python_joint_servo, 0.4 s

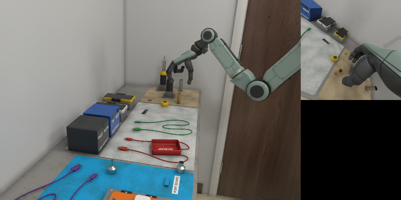R joints 16 28 106 14 -99 -17, 679 -104 126, 0 0 -100, 99 12 0, 70, tips 19 7 149, 31 98 150, 8 96 150, -13 49 79. Torso joints 571. Camera 408 1090 461, 32 -88 -35, -94 -35 4
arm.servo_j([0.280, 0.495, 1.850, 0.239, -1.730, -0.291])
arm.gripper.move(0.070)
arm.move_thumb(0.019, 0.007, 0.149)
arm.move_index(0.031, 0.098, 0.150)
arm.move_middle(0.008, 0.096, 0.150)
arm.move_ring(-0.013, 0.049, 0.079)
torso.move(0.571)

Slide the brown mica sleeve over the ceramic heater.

arm.servo_j([0.266, 0.440, 1.854, 0.231, -1.682, -0.291])
arm.gripper.move(0.041)
arm.move_thumb(0.019, 0.025, 0.149)
arm.move_index(0.031, 0.086, 0.150)
arm.move_middle(0.008, 0.084, 0.150)
